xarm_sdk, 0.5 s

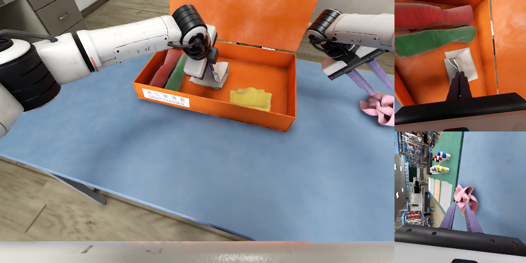R 556 -529 96, -24 -81 -53, 16 51 -85, 28. L 672 -43 65, 54 -23 -81, 75 -32 58, 3. Base. Head 0 55. Camera 142 0 460, 57 0 -82, 0 -100 0
right.set_servo_cartesian([555.9, -529.0, 96.2, -122.2, 0.5, 163.2])
right.set_gripper_position(184)
left.set_servo_cartesian([672.3, -42.6, 64.7, 144.2, 0.0, 66.7])
left.set_gripper_position(19)
base.move(0.0, 0.0, 0.0)
head.move(0.0, 55.0)

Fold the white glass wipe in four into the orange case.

left.set_servo_cartesian([669.0, -36.3, 47.9, 147.1, 0.0, 66.2])
left.set_gripper_position(32)
